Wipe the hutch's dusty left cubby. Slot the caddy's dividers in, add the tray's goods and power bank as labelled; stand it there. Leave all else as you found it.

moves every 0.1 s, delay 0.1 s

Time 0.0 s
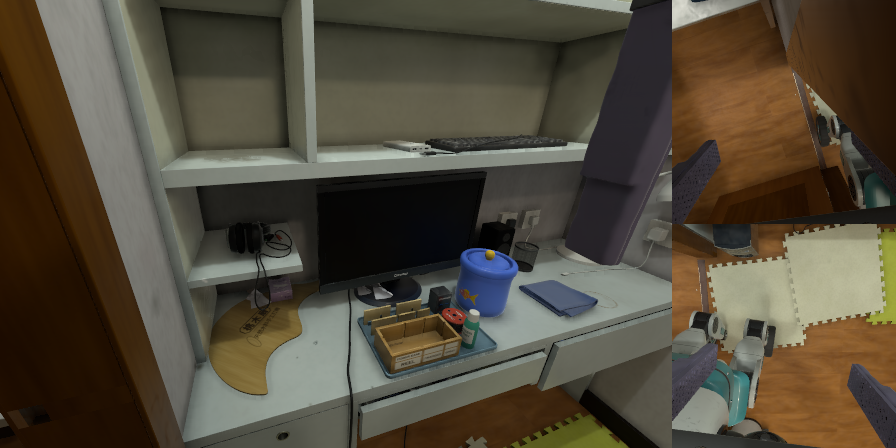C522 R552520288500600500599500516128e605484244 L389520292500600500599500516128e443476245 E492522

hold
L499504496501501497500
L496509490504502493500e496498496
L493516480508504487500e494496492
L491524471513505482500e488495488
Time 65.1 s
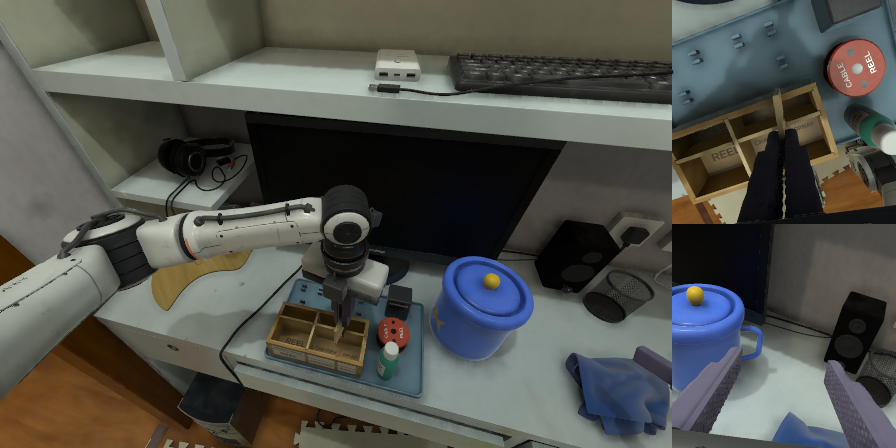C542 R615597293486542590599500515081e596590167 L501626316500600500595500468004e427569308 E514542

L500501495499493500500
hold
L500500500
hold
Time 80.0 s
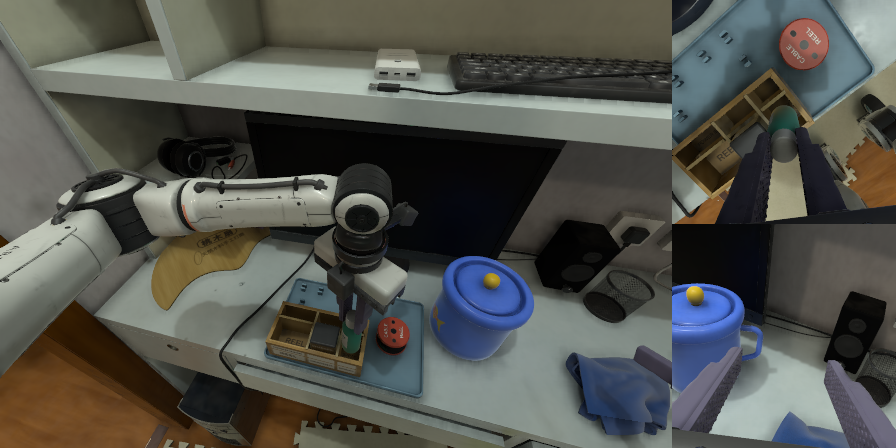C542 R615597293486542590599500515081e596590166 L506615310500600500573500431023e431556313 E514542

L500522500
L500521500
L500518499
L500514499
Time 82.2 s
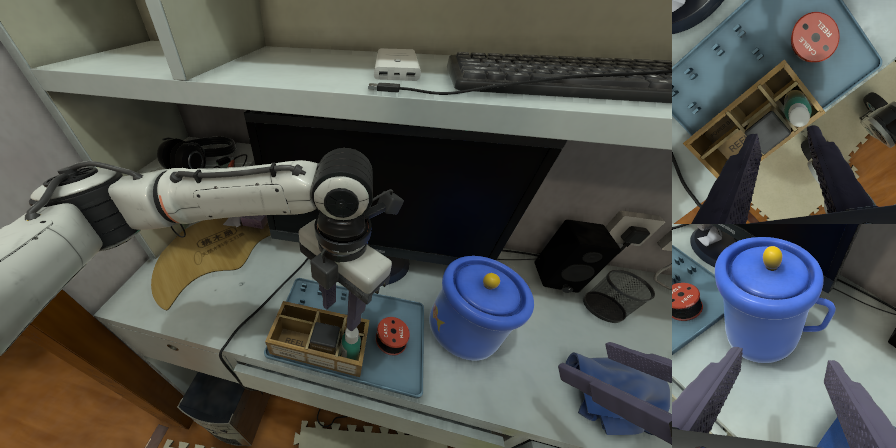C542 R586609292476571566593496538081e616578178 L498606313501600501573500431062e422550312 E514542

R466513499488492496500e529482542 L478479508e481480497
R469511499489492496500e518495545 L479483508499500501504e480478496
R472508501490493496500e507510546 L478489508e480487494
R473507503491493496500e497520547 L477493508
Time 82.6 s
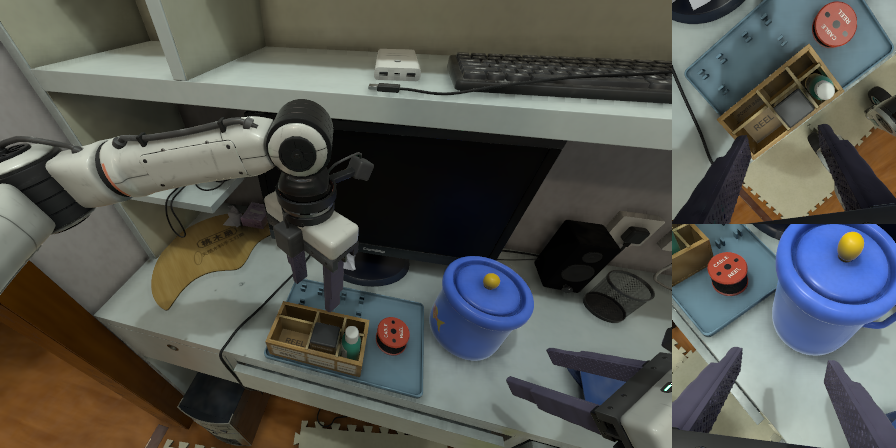C542 R571614291476584549587497548081e624576197 L488597317500600500573500431066e413543310 E514542

R473506504491493496500 L476495508
R470506506491492496500 L475495509
R463505512490490494500 L471497511
R456503518488487492500 L467499512
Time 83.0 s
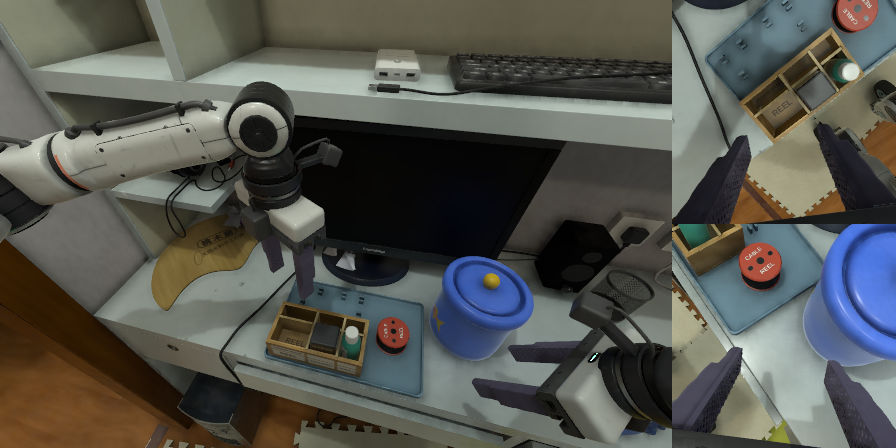C542 R559617294477591534581498558081e616587222 L477595320500600500573500431066e403542306 E514542

R452499525488485491500e461502589 L472501509
R452497529489485490500e466478586 L482501506
R457503532490485490500e470462576 L492500503
R464512534490485490500e469458562
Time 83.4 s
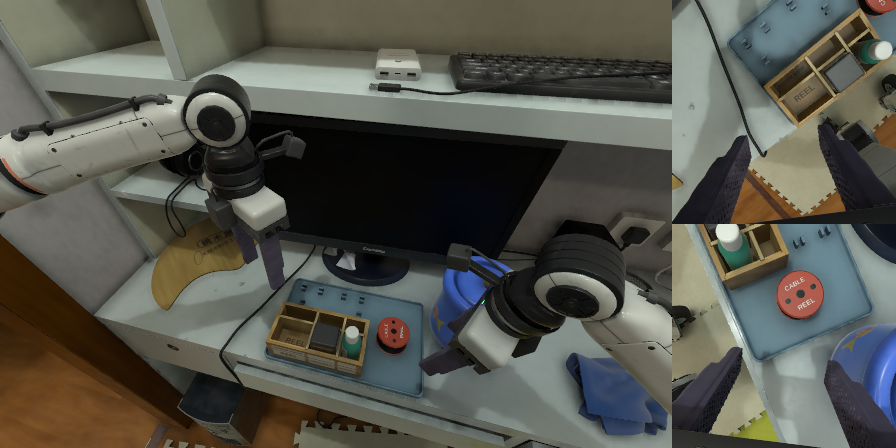C542 R538617305487598513566499575081e600580259 L467595324500600500573500431066e396542302 E514542

R477526532492486491500e469474541
R489536528495488494500e473493521 L500500500
R496533520498492497500e482503509 L500500500
R499522512500495498500
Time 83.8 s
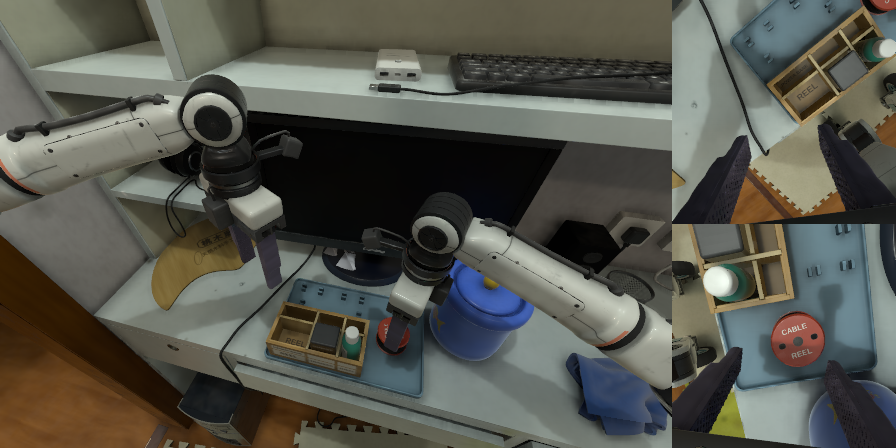C542 R529629317499600500550501587081e588573272 L466595324500600500573500431066e396542302 E514542

R500511506
R500504502
hold
hold
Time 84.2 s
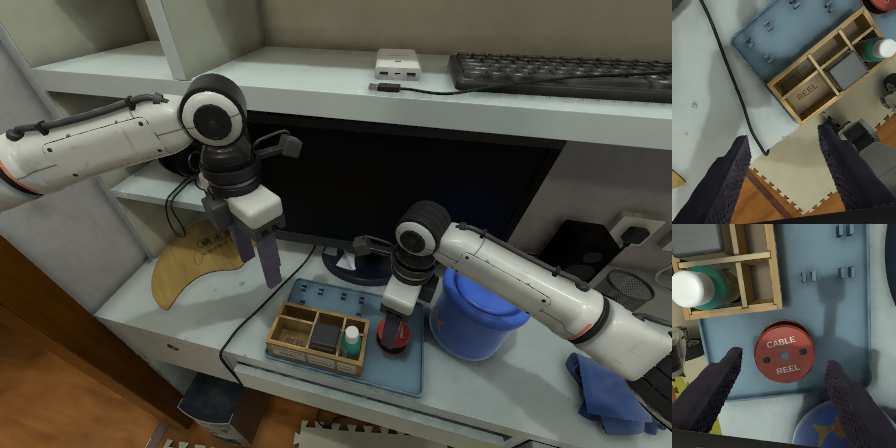C542 R529633320500600500547500588081e587574272 L466595324500600500573500431066e396542302 E514542

R499505500
R499510500
R500515500
R500517501
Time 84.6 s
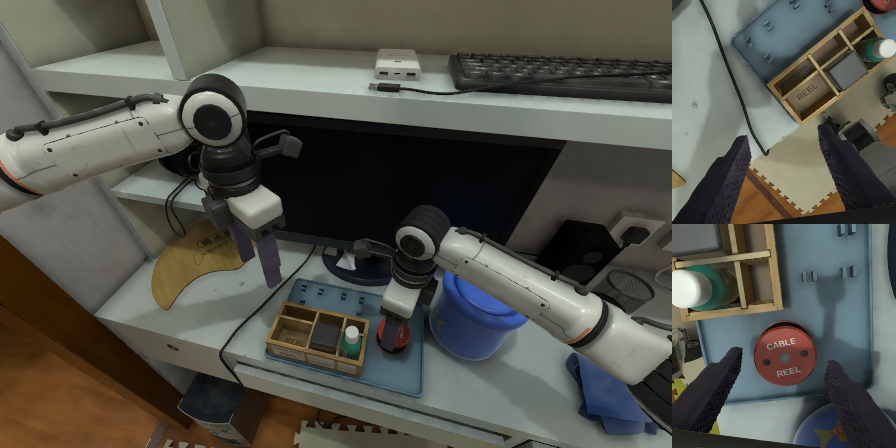C542 R529636320500600500547500588081e586576271 L466595324500600500573500431066e396542302 E514542

R500519501
R500519500
R500515500
R500511500500500500460
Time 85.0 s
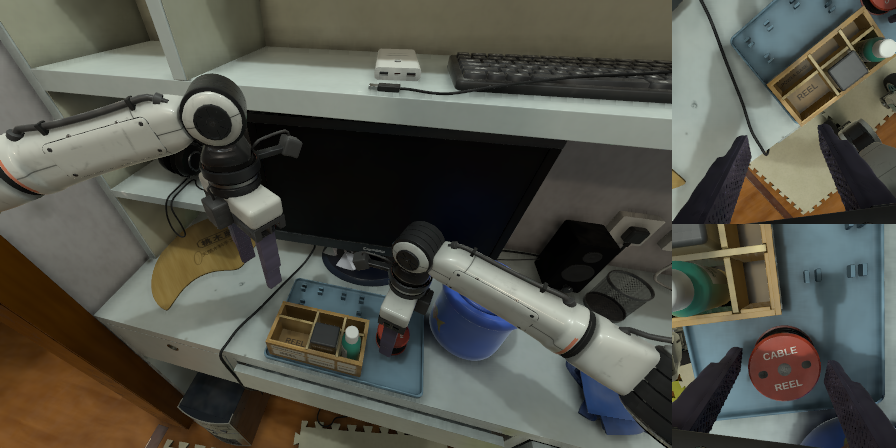C542 R529644320500600500547500588081e585578270 L466595324500600500573500431066e396542302 E514542

R500506500500500500460
R500502500500500500460
hold
R500500500500500501460
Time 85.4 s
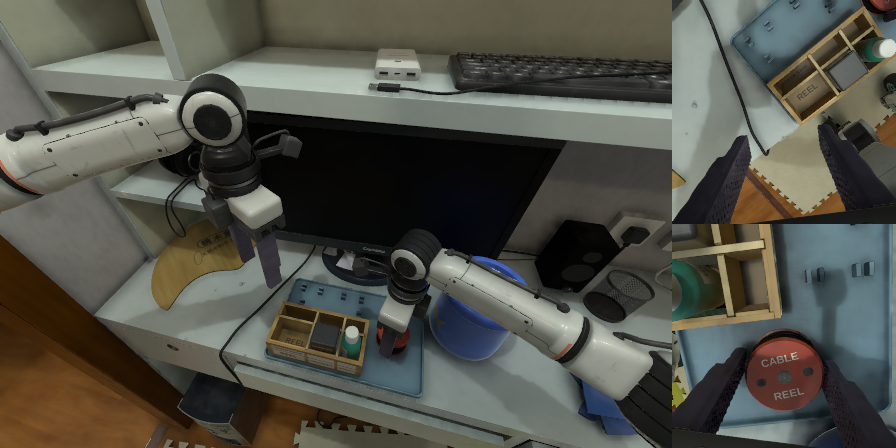C542 R529647320500600500547500588067e585579270 L466595324500600500573500431066e396542302 E514542

R500500500500500501490
R500499500500500500490
R500493500500500500490
R500485500
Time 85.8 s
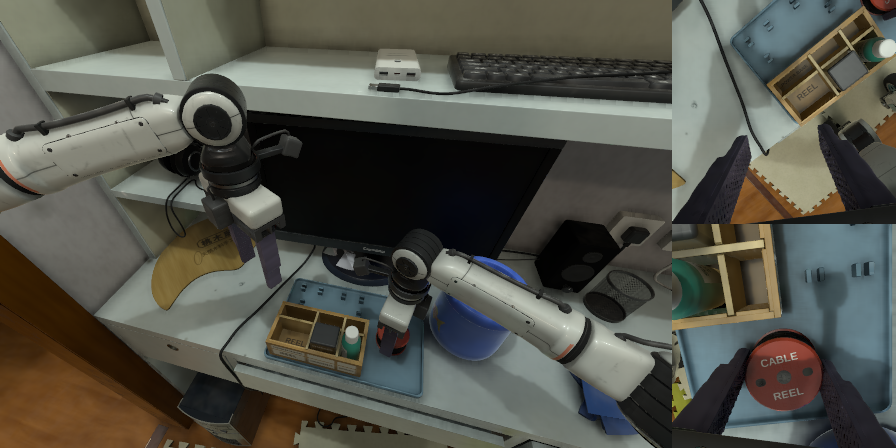C542 R529647320500600500547500588067e585579270 L466595324500600500573500431066e396542302 E514542

R499472499501501502500
R497461496503502505500
R492456490509504514500
R488457484514506524500 L501500500
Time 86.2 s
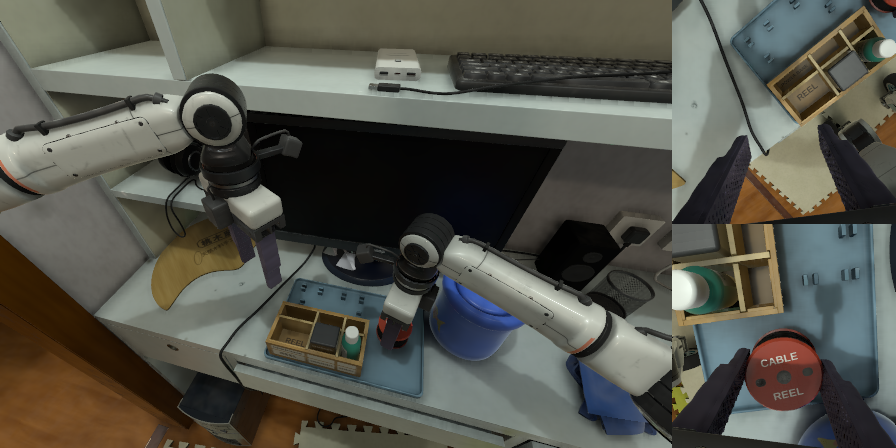C542 R528633319493600505549499587067e593577267 L466595324500600500573500431066e396542301 E514542

R486465481519506531500 L506499498
R483472483522505535500 L512499495
R477476488524505535500 L523498491
R472477494525506534500 L534497488
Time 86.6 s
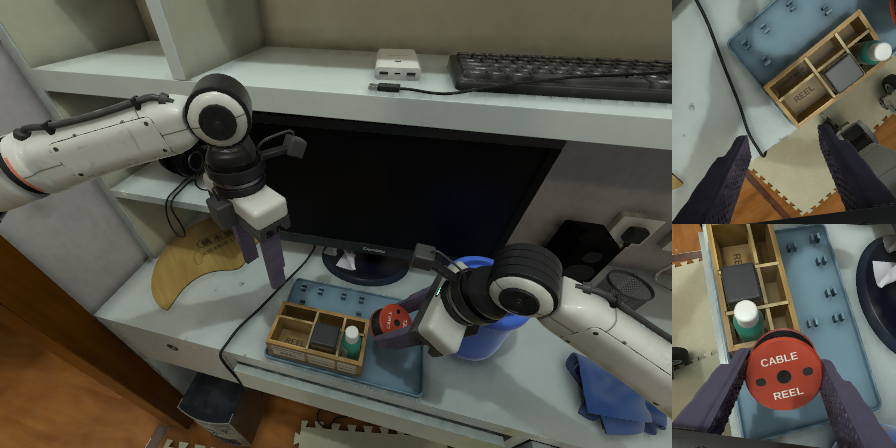C542 R521618311451580535557499582067e612585239 L470595322500600500573500432066e400542304 E514542

R466478501527506534500 L542496485
R463480506527506533500e495515465 L546496483e541495517
R466483506524506529500e474530462 L544496484e540494514
R472486503521504524500e474527472 L538497487500500499500e535496510
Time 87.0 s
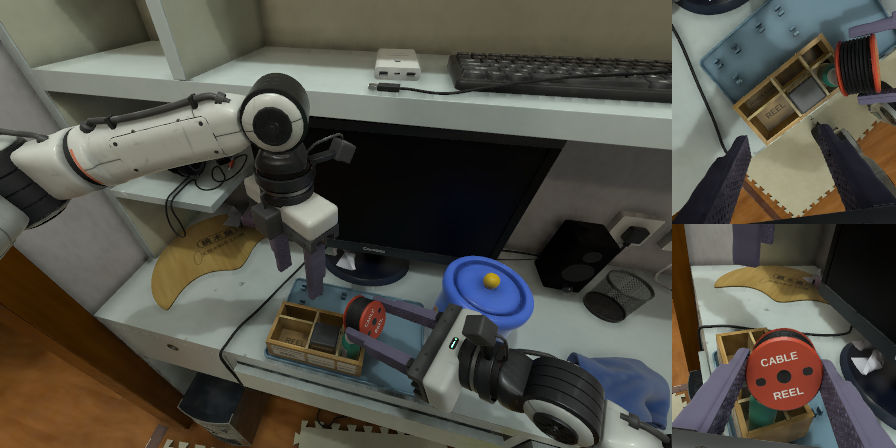C542 R506608312427530562564499576067e608596218 L489593316499600500573501431066e418540312 E514542

R482492503515505517500e473522482 L527498490e524495506
R486495500509502510500e480517490 L516499494e514493503
Re490508496 L507499497e506495501
R498500500501500501500
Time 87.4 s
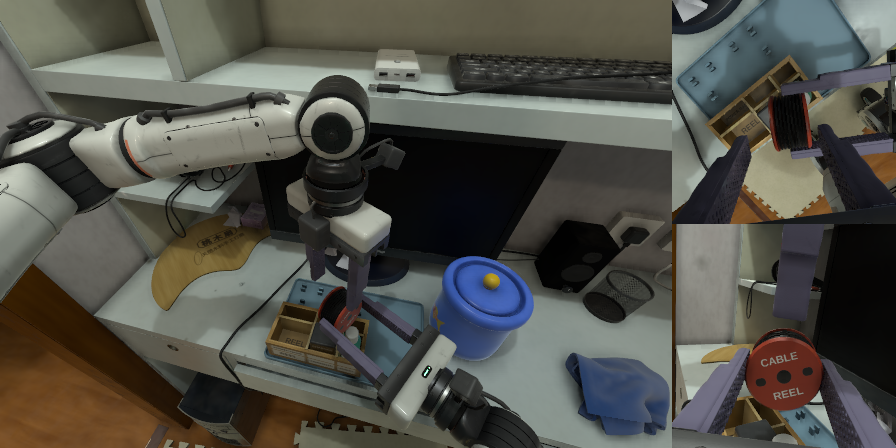C542 R499605313427500569569500573067e601603213 L499592312500600500573500431066e426538314 E514542

hold
hold
L500504500
L500508500
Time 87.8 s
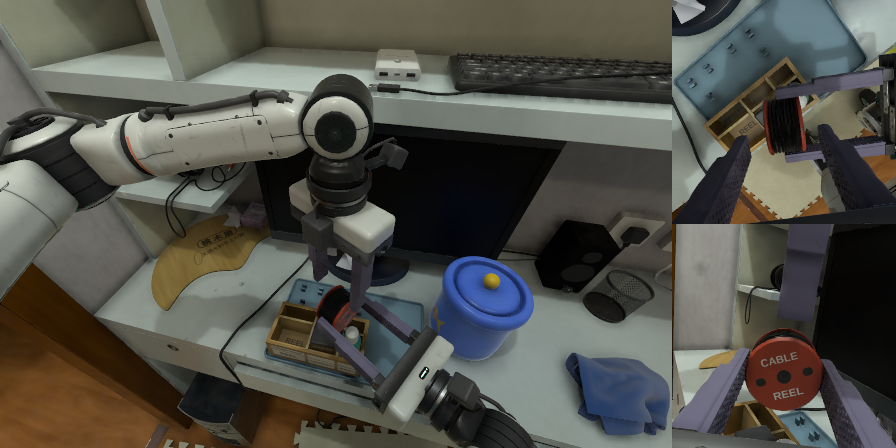C542 R499605313427500569569500573067e601603213 L499592312500600500573500431066e425538314 E514542

L500512501
L500515500
L500513500
L500509500
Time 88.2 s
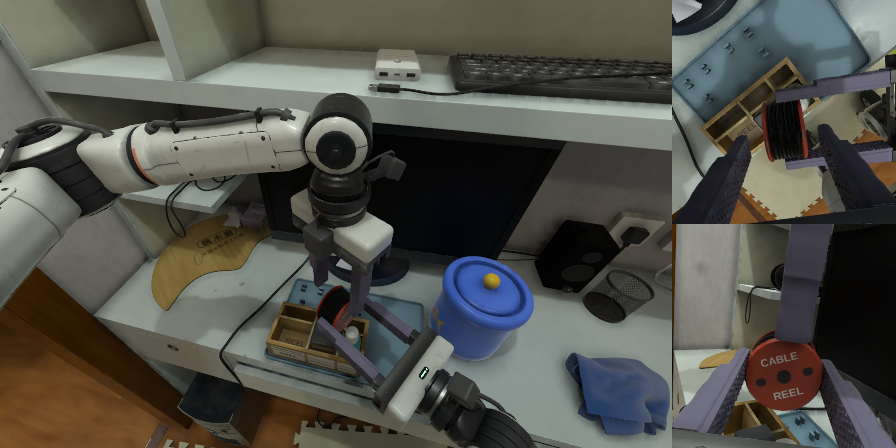C542 R499605313427500569569500573067e601603213 L499597312500600500573500431066e425541314 E514542

L500505500
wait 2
L500500500500500500460
L500500500500500500460
L500500500500500500460
hold
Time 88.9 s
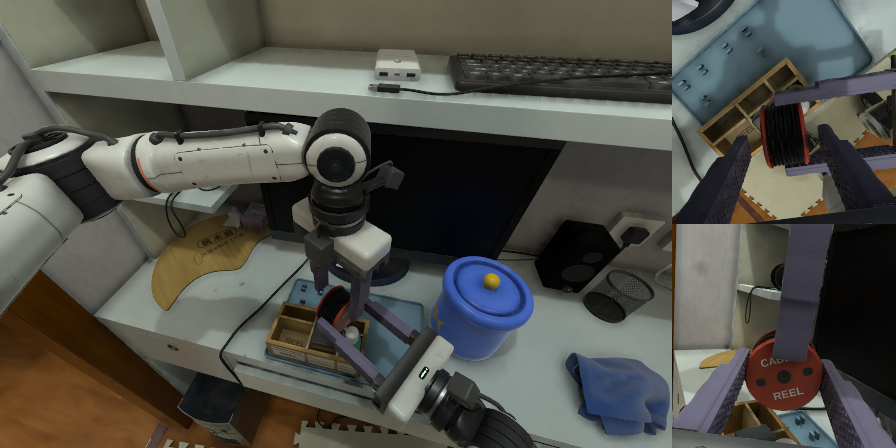C542 R499605313427500569569500573067e601603213 L500600312500600500573500431066e425542314 E514542

hold
L500500500500500500460
L499500501500500500490
L500500501500500500490
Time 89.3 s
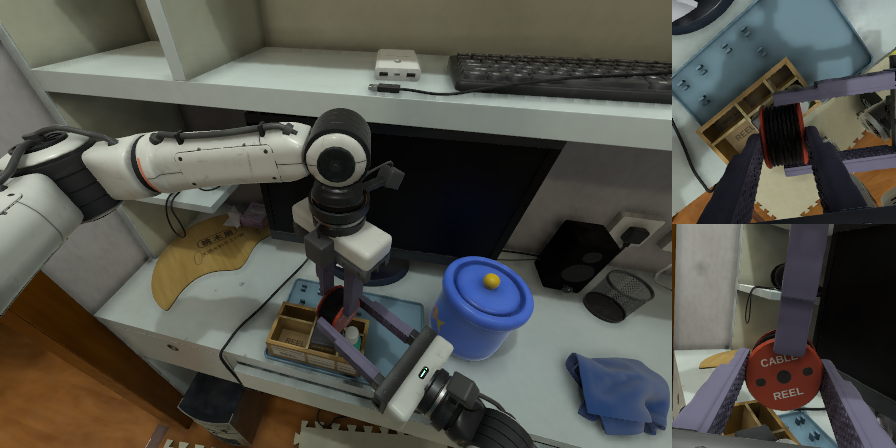C542 R499605313427500569569500573067e601603213 L500600312500600500573500431041e425543314 E514542

L500500500500500500490
hold
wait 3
R500499500500500500526
hold
